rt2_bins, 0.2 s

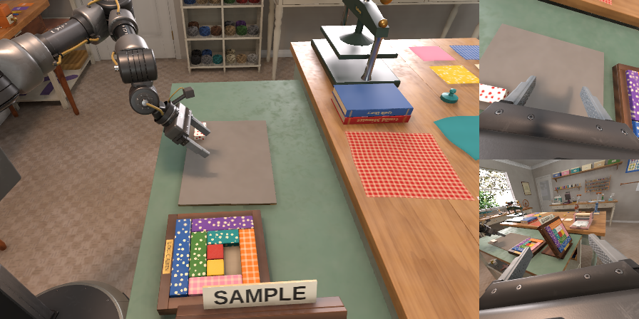R 429 -382 292, 75 65 -7, 66 -75 12, 110. L 492 436 101, 67 15 -73, 22 -98 0, 87. Base. Camera 708 -221 681, -13 71 -69, 98 17 0

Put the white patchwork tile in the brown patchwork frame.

0 128 128 128 128 128 128 0 113 162 128 129 127 126 53 128 128 128
